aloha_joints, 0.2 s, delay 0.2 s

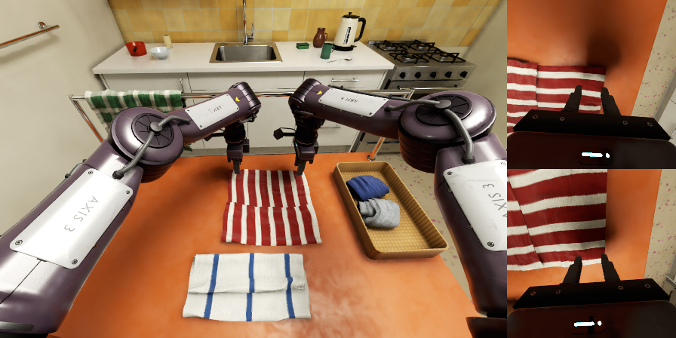R joints 101 11 -123 50 -72 27 40, 639 -164 898, 0 -1 -100, 100 0 0, 36. L joints 97 -9 -130 31 -72 38 44, 647 58 897, 0 0 -100, 100 0 0, 36. Torso joints 700. Base. Head 0 46. Camera 139 -1 1412, 69 0 -72, 0 -100 0
[1.689, -0.154, -2.262, 0.538, -1.262, 0.662, 0.760, 0.33, 1.758, 0.195, -2.150, 0.876, -1.254, 0.474, 0.701, 0.33, 0.700, 0.000, 0.000, 0.000, 0.000, 0.800]

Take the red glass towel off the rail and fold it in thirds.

[1.696, -0.129, -2.230, 0.578, -1.265, 0.627, 0.768, 0.33, 1.759, 0.198, -2.149, 0.880, -1.254, 0.472, 0.703, 0.33, 0.700, 0.000, 0.000, 0.000, 0.000, 0.800]
